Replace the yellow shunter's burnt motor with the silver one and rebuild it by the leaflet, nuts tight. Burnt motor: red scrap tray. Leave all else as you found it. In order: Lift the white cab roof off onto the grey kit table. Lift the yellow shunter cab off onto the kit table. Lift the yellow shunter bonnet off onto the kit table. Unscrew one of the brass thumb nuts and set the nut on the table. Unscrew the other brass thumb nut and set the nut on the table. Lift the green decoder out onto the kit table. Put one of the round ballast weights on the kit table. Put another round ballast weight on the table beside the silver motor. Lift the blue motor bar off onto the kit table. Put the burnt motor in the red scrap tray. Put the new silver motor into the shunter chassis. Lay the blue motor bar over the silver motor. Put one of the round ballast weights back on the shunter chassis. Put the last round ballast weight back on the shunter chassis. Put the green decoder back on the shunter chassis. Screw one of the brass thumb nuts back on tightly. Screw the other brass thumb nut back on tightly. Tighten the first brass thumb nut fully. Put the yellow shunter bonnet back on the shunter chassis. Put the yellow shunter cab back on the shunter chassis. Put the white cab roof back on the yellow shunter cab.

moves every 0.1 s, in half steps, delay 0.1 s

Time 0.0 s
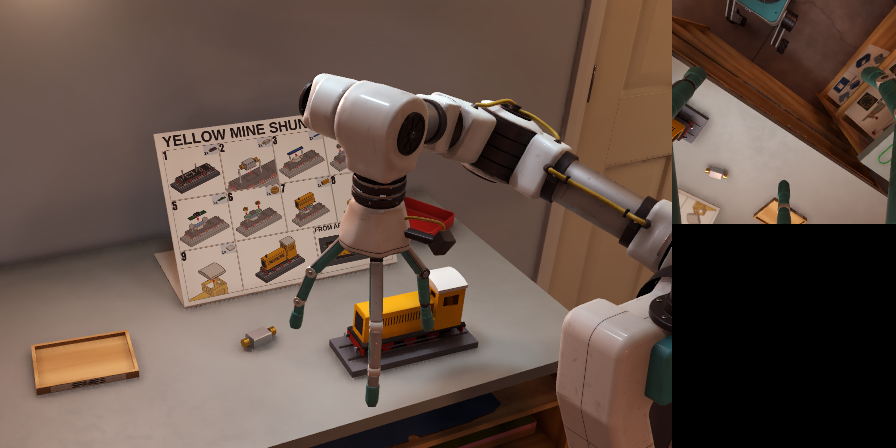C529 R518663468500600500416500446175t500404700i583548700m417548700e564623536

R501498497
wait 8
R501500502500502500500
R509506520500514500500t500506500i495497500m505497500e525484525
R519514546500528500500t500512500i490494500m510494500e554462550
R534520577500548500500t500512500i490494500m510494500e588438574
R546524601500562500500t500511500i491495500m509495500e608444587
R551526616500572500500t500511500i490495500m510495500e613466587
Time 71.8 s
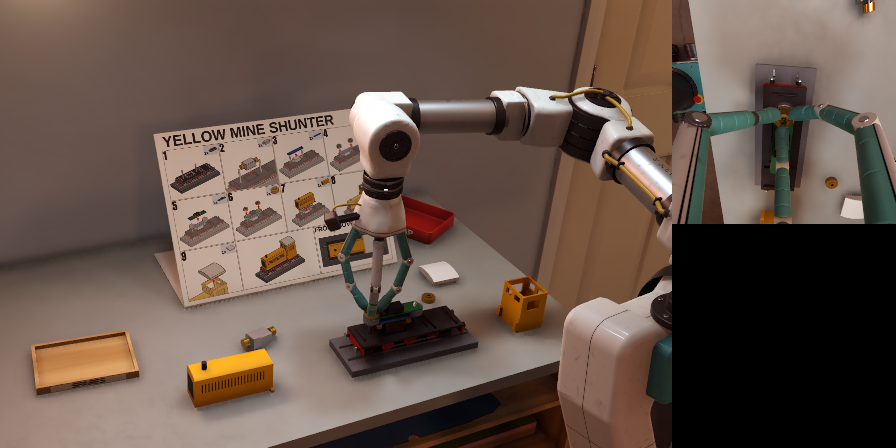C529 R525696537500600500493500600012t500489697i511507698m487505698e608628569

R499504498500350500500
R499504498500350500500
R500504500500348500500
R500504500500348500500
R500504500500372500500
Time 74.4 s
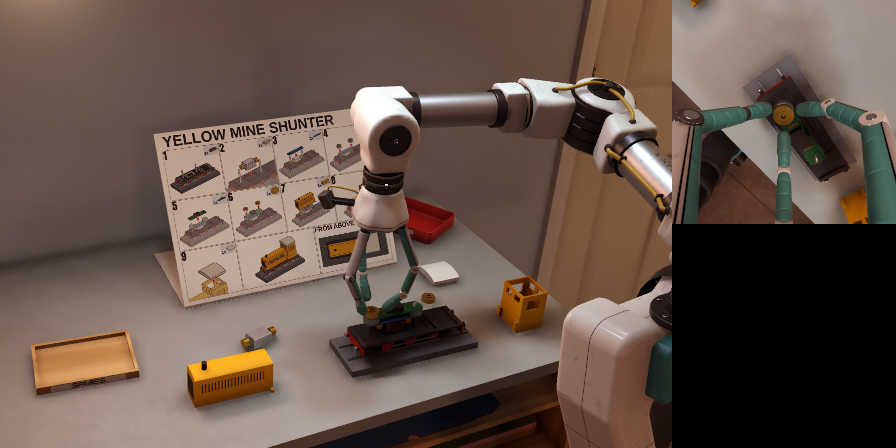C529 R525694538500600500572500569031t500478700i518511699m481511699e608624569

R501500497501662497500
R499498496500662500500
R499500498499662498500
R499498498500662500500
R499498498500662500500
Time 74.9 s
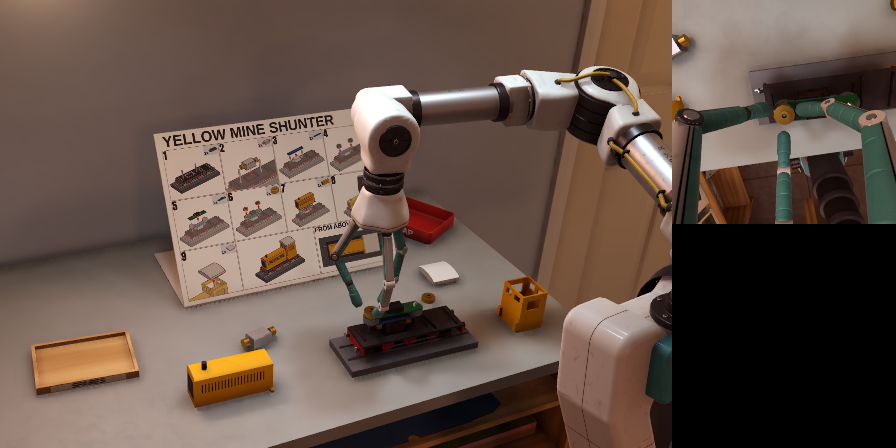C529 R525694537500600500594500466031t500478700i518511699m481511699e609619568

R499498496502662499500e503466491
R499498496501662497500
R499498496500662500500
R499500498500664500500
R499504498500656500500
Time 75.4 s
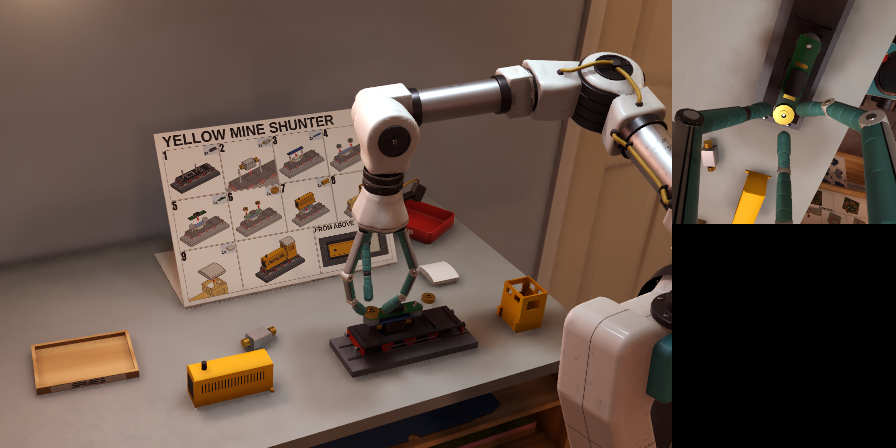C529 R525694537500600500512500401031t500478700i518511699m481511699e609612565

R499508498500614500500
R499510496500566500500
R499510498
R499506498
hold
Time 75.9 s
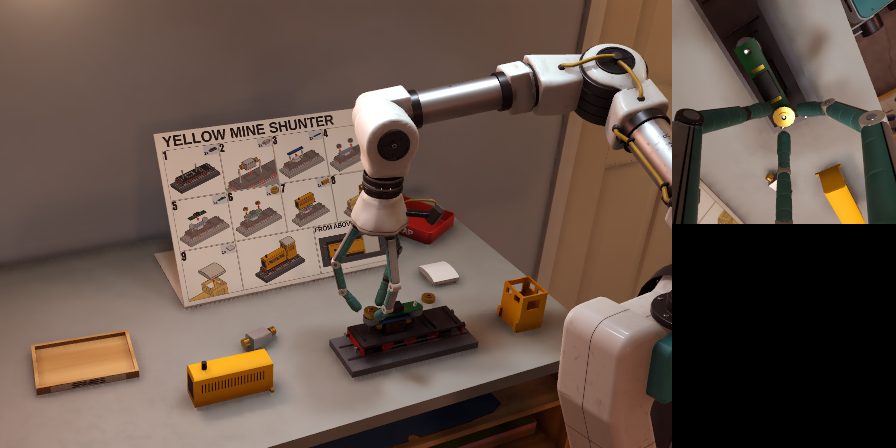C529 R525696538500600500443500418031t500478700i518511699m481511699e609610564

hold
R501500496
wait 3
R499498498t500506500i496498500m504498500
hold
Rt500506500i496498500m504498500
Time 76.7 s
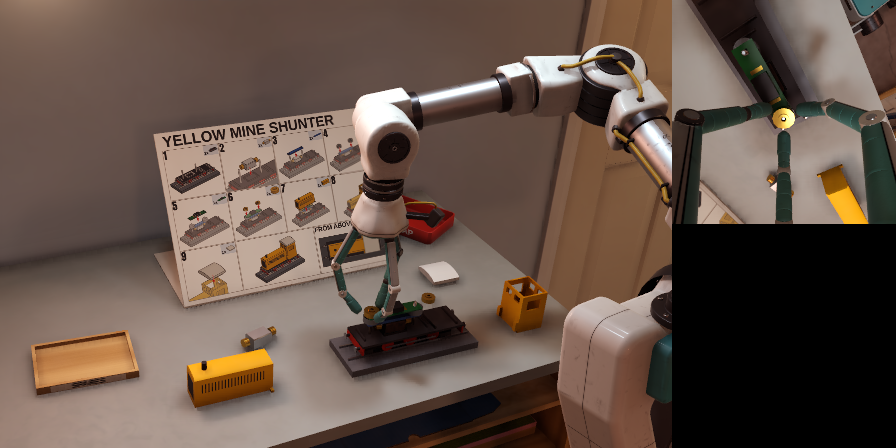C529 R525697537500600500443500418029t500479700i518511699m482511699e609610564

Rt500501499i496497500m504498500
Ri500499500m504497500
Rt500506498i495497498m504497498
Rt500511497i490494496m509495496
Rt500512497i487493495m511494495
R499498496500474500500t500509498i490494497m509495497e498504501
R499498496500432500500
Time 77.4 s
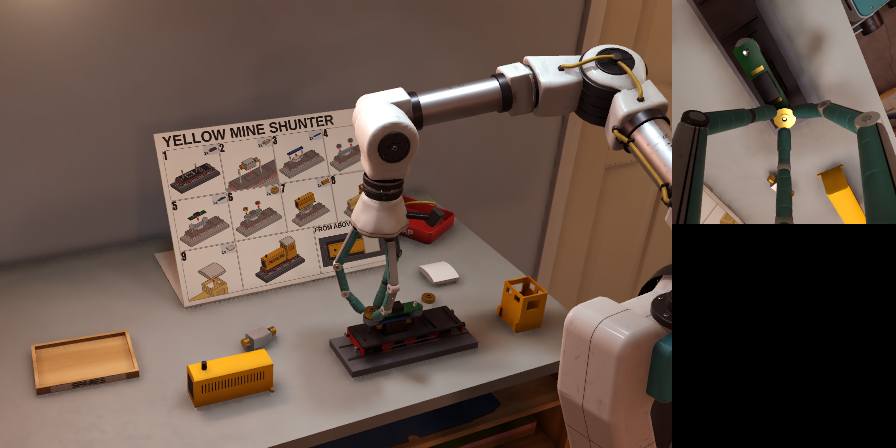C529 R525697538500600500443500418020t500484699i515509699m486508699e609610565

R499498496500390500500i490493496
R499498496500364500500t500509497
R499498496500354500500t500510497m511495497
R499498496500350500500t500511497i489492496m513495496
R499498496500350500500t500512496i488491495m514494495e501530510
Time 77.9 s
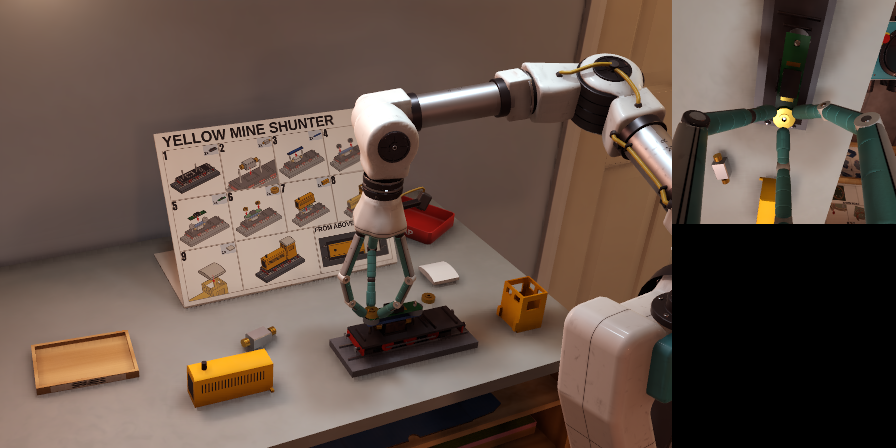C529 R525697538500600500516500401020t500484699i514509699m485507699e609614566

R499500498500348500500
R499500496500348500500i488490495
R501500497500348500500
R499504498500350500500t500503500i495497499m505497499e501528508
R499504498500350500500t500504499i493496498m506496498
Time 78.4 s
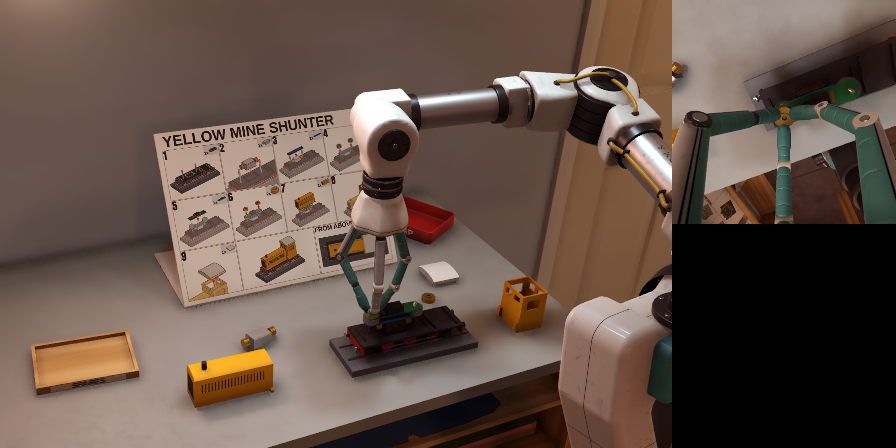C529 R525696537500600500593500463011t500489698i511507698m489506698e608619567

R499504498500350500500t500506498i492495497m508496497
R499504498500348500500t500506498i490494497m509495497
R499504498500348500500e502520506
R499504498500348500500
R499504498500350500500
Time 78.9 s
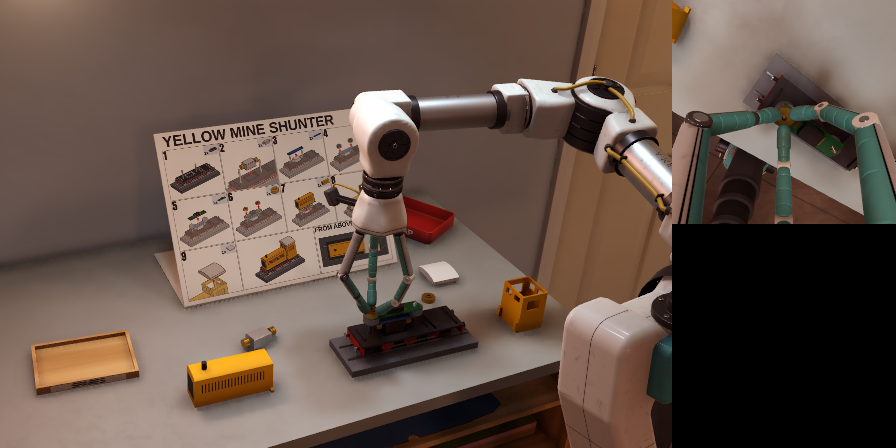C529 R525696537500600500580500560012t500489698i511507698m489506698e608623569

R499504498500350500500
R499504498500350500500
R499504498500348500500
R499504498500348500500
R499504498498348501500e501518504
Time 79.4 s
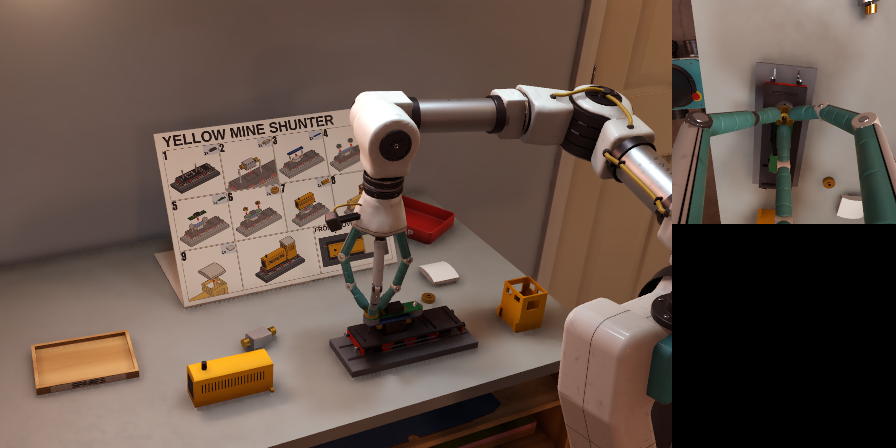C529 R525696537500600500490500599012t500489698i511507698m489506698e608627569

R499504498498348501500
R499504498500350500500
R499504498500350500500
R499504496500350500500
R499504498500374500500
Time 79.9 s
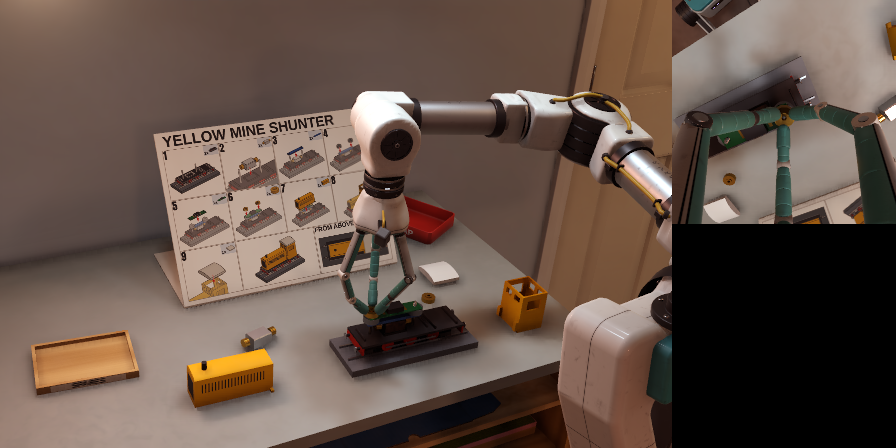C529 R525696537500600500410500543012t500489698i511507698m489506698e608630570

R499504496500416500500
hold
hold
hold
hold
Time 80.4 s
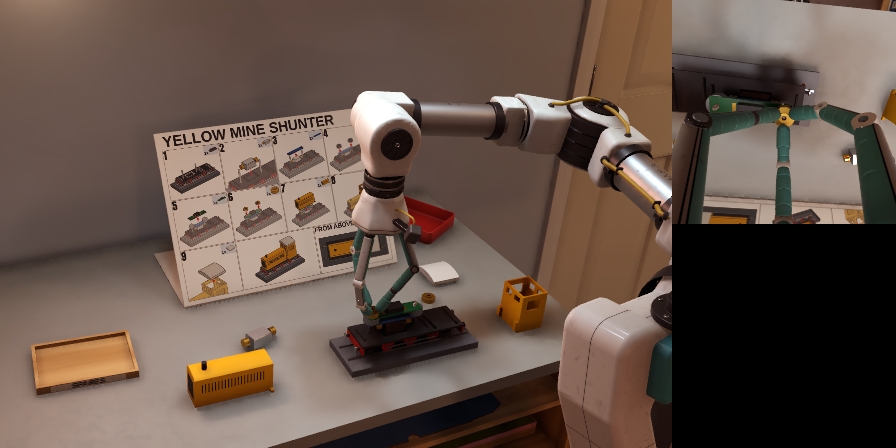C529 R525696538500600500400500497012t500489698i511507698m489506698e608632570

R499496496t500507498i490494496
R499488496501508497500t500503499i494496498m506497498
R499486496501550497500t500495501i502501500m498502500
R499488496502598499500t500490501i507504501m493505501e504482499
R501490497500638500500i508505502m492505502e508480499
R499498498500656500500t500494501i506504501e508480499
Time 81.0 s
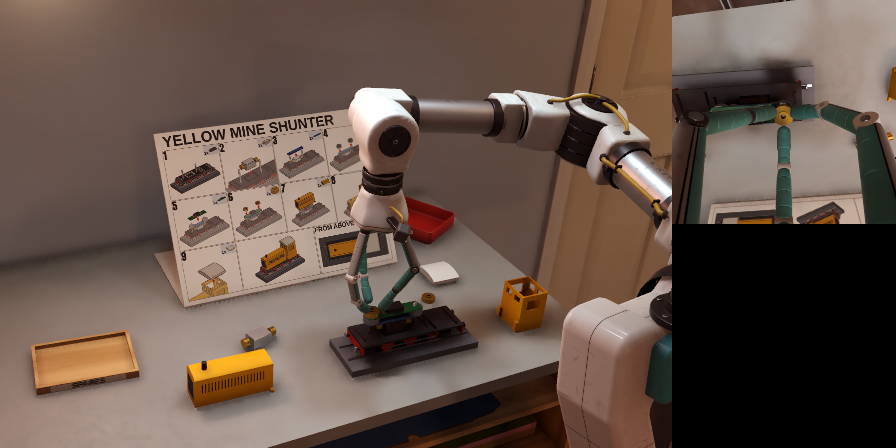C529 R525694537500600500404500526022t500482699i515508699m485509698e607630570

R499498498500662500500
R499500498500662500500
R499498498502664499500
R499498498500664500500
R499498496500664500500
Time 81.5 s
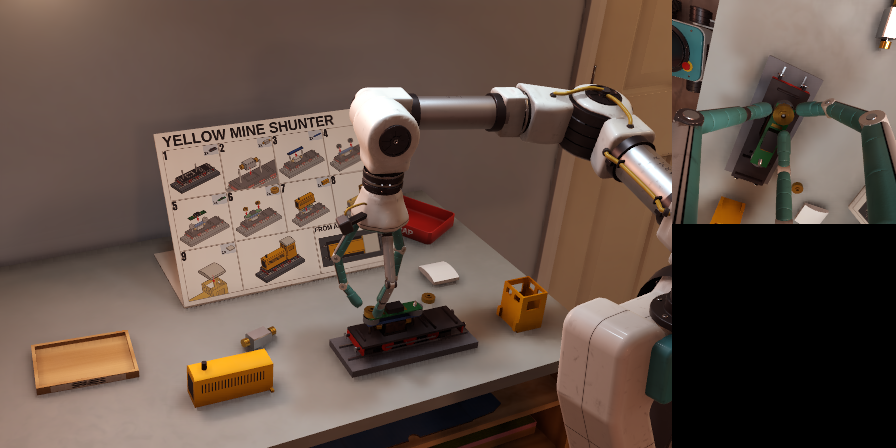C529 R525694538500600500479500598030t500478700i518511699m482511700e608627569

R499498496500664500500e503480497
R501498497502664499500
R501498497502664499500
R499498496500664500500
R499498496500664500500e503478495
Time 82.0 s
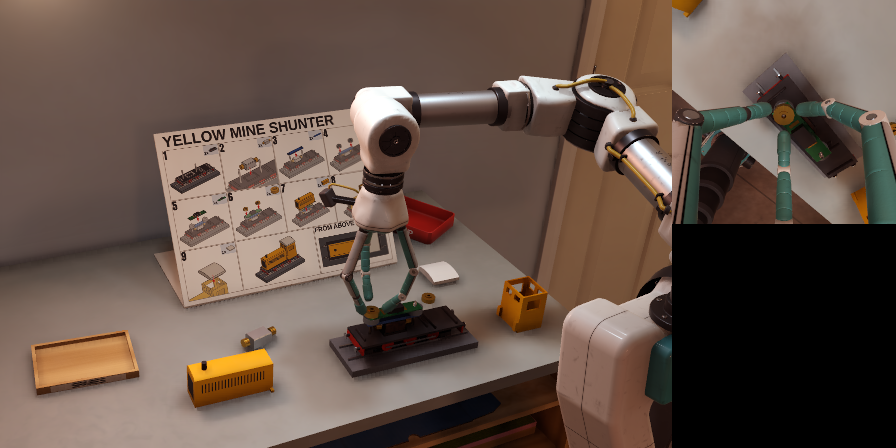C529 R525694537500600500579500562030t500478700i518511699m482511700e608622568

R499498498500664500500
R499498498500664500500
R499498498502662499500
R499498498500662500500
R499498496500664500500e503468489
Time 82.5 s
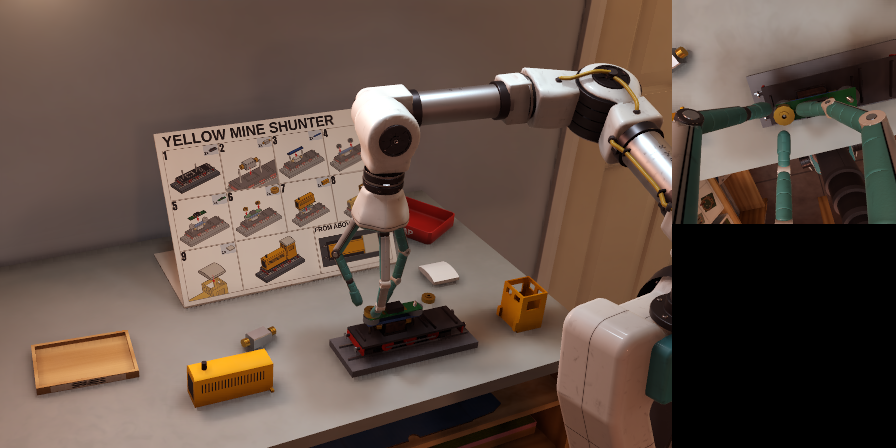C529 R525694538500600500590500457030t500478700i518511699m482511700e609618567

R499498496500664500500
R499498496500664500500
R499498496499664498500
R501502497499664498500
R499504498500656500500e500470487
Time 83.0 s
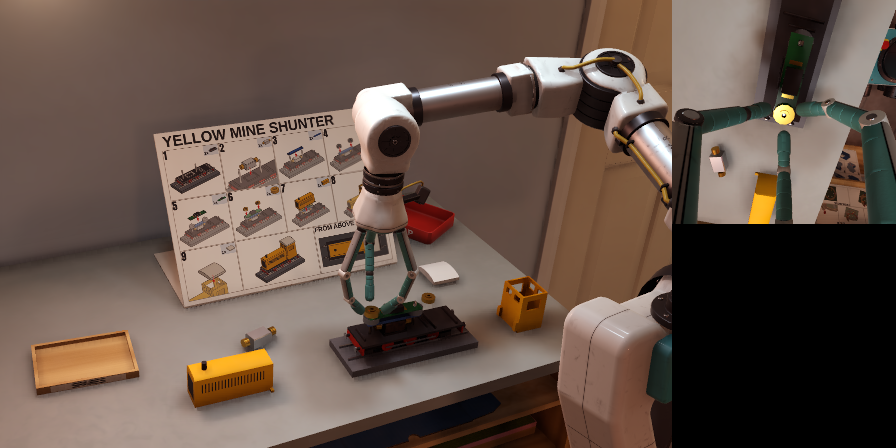C529 R525694537500600500501500400030t500478700i518511699m482511700e609611565

R501508497500614500500
R499510498500566500500
R501510497
R499506496
hold
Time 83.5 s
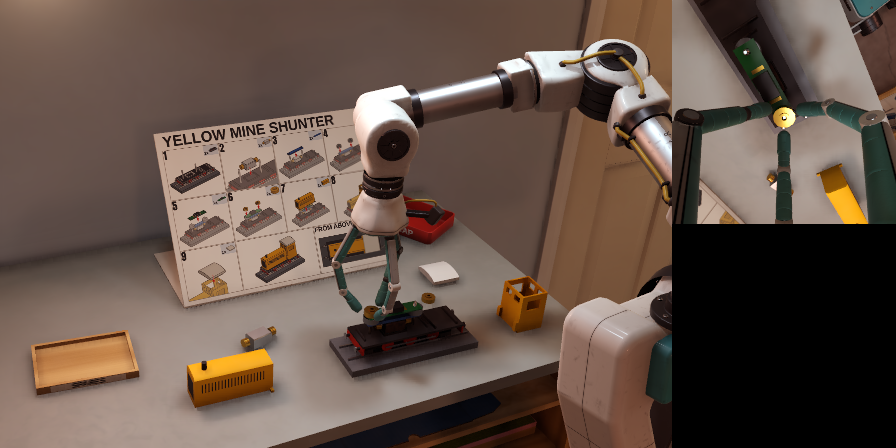C529 R525696538500600500443500418030t500478700i518511699m482511700e609607563

R499500496
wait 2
Rt500505500i496497500m505497500
hold
Rt500505500m505497500
Rt500501500i496498500m505497500
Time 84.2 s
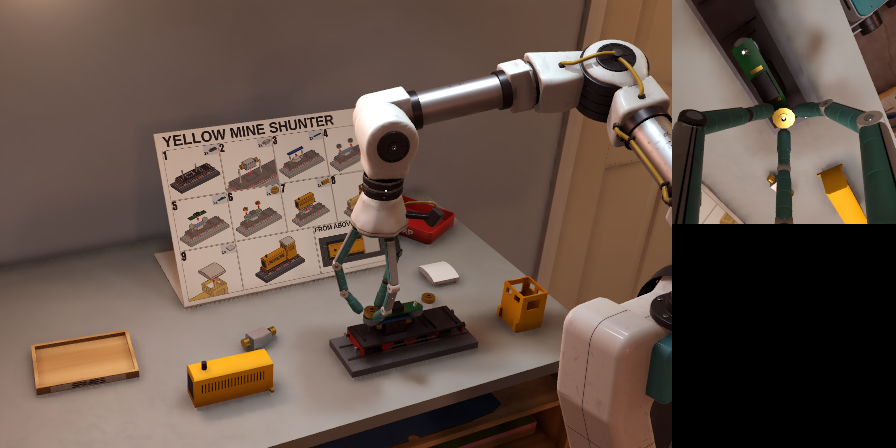C529 R525696537500600500443500418023t500482700i516509699m485509700e609608564

Rt500504499i496498499m505497498
Rt500508497i491495497m509495496
Rt500512496i487492495m514492494
Ri486492494
R499498498500476500500
R499498498500432500500m514491495
R499498498500390500500i487493495
R499498498500364500500i488492495m515492494
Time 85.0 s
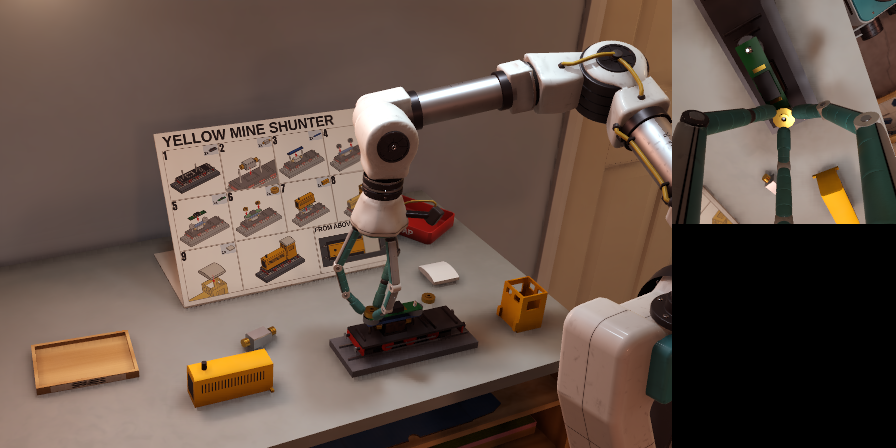C529 R525697537500600499452500412019t500484699i513509699m486507699e609609564

R499498498501354502500
R499498498501350502500i489490495m515493494e503532510
R499498498501350502500
R499498498502350499500
R499498498502350499500
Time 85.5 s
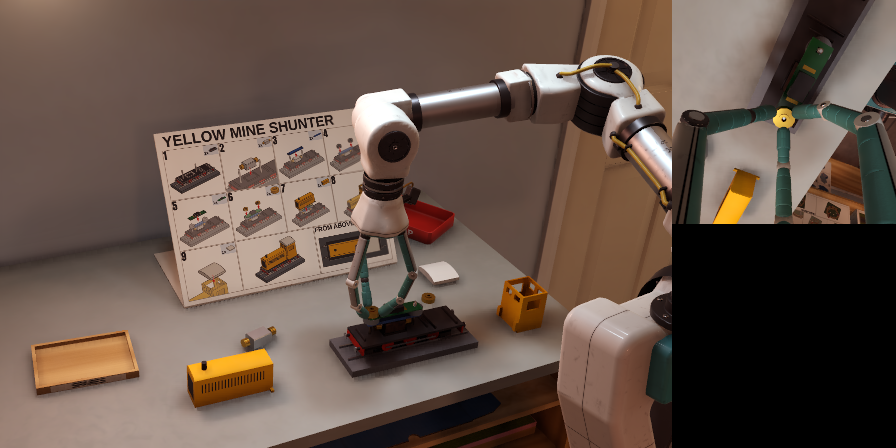C529 R525697537500600499545499411019t500484699i514509699m486507699e609615566

R499498498500350500500
R499498498500350500500e498526507
R499498498500350500500
R499498498501348502500
R499498496501348502500
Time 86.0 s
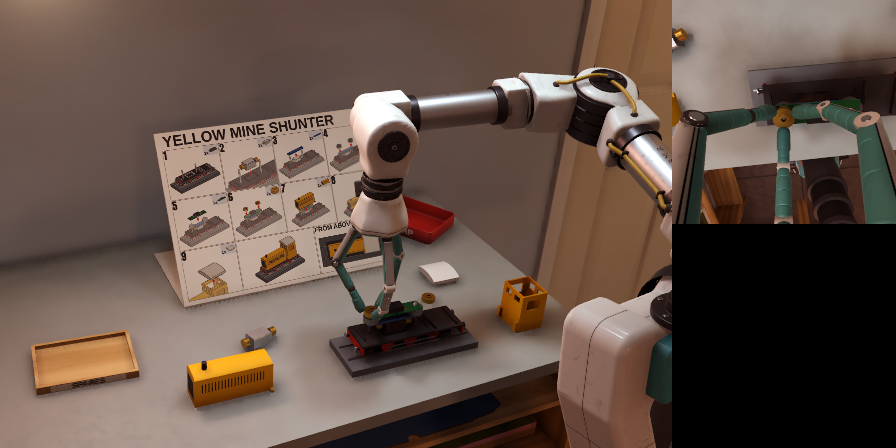C529 R525696538501600500600499491019t500484699i513508699m486507699e608620568

R499500498498348501500
R499498498500350500500e499518504
R499500496500350500500i489491496m516493494
R499498496500350500500
R499498496500348500500
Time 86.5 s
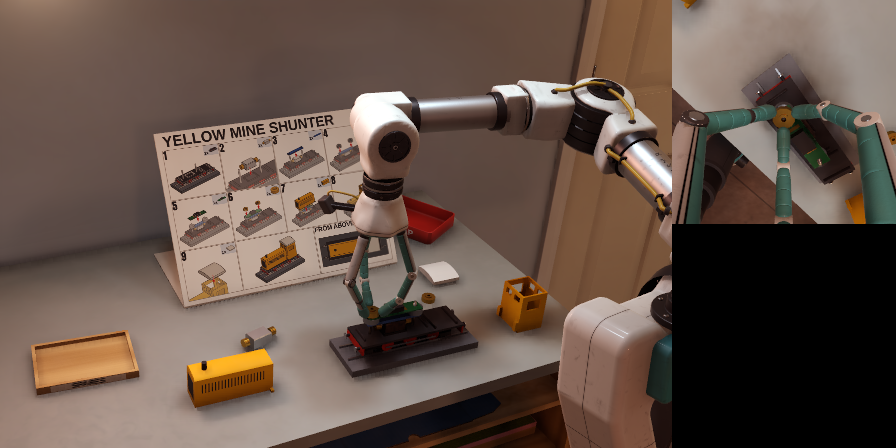C529 R525696538500600500559500581019t500484699i513508699m486507699e608624569

R499498498500348500500
R499500498500348500500
R499500498500350500500e501516504
R499500496500350500500
R499498496500350500500
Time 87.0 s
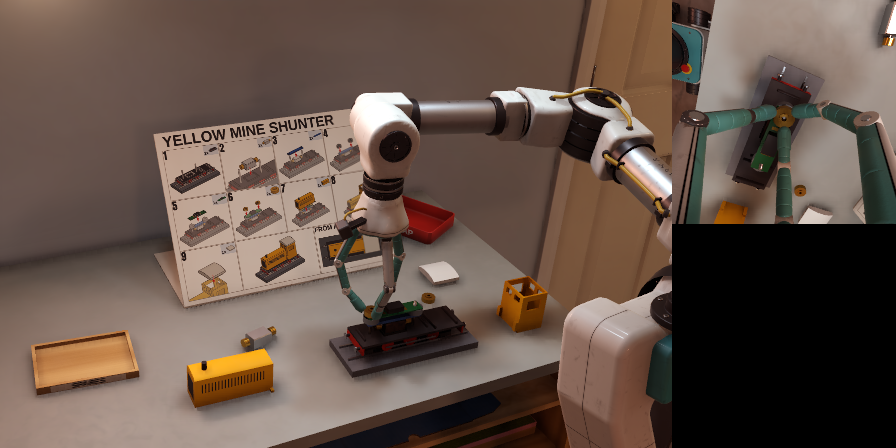C529 R525696538500600500461500592019t500484699i514508699m487508699e608628570

R499498496500350500500
R499498496500348500500
R499498496500374500500
R499498496500416500500
hold
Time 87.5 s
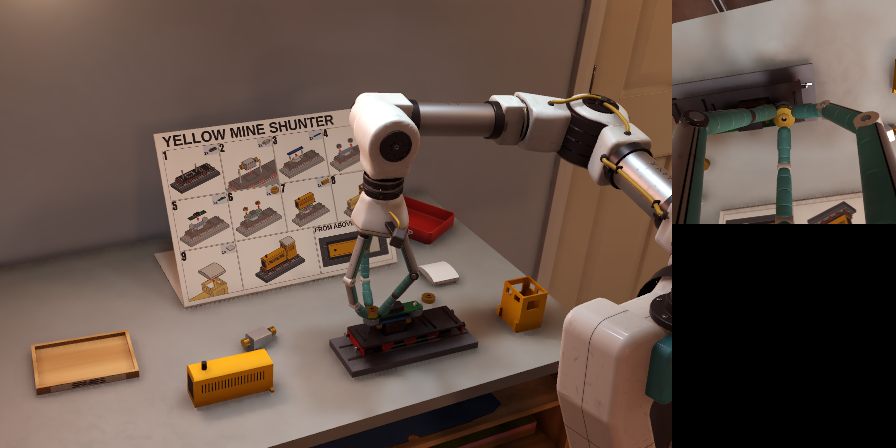C529 R525696538500600500401500517019t500484699i514508699m487508699e607631570

hold
hold
hold
R499492496t500508498i491494497m511494497
R499484496500508500500t500503499i497498499m504498499
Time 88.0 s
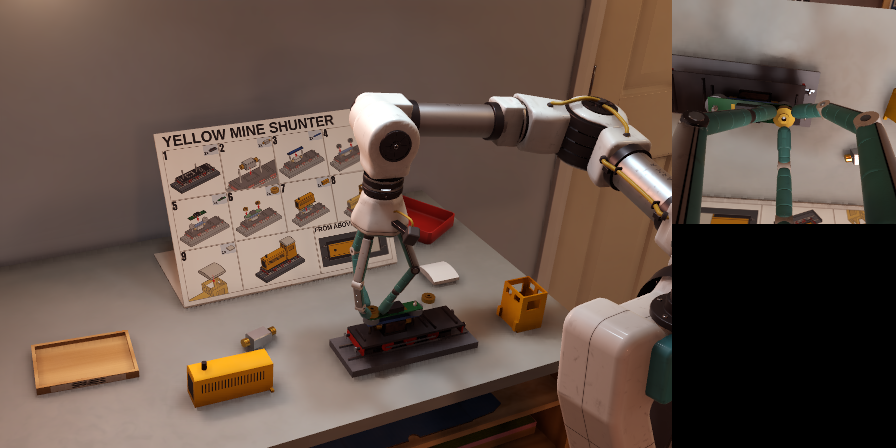C529 R525696538500600500400500499019t500484699i514508699m487508699e607632570

R499482496500550500500t500499500i501500500m499500500e504484499
R501488497500598500500t500497500i503502500m498501500e506478498
R499494498502636499500t500494501i505504501m494503501e506480498
R499496498500654500500t500495501i504503501m495503501
R499498498500660500500i503502501
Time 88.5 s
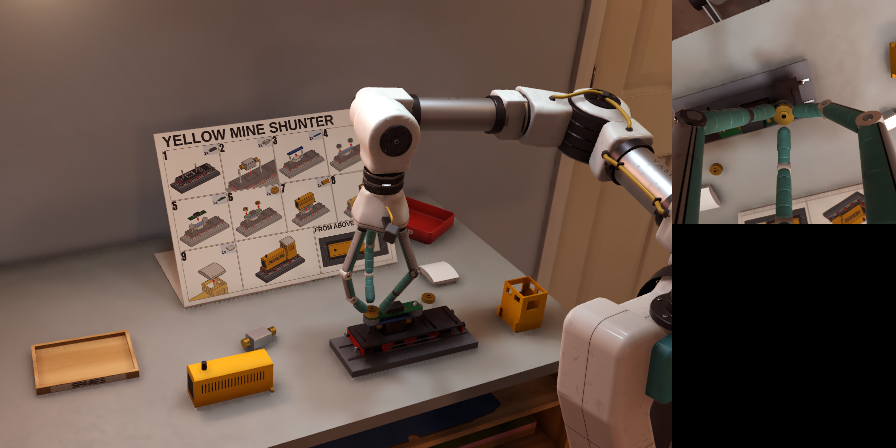C529 R525694538500600500412500547023t500481699i516509699m485509699e608628569

R499498498500662500500m498501500
R501498497500664500500e506480498
R501498497500664500500
R499498498500664500500
R499498498500664500500
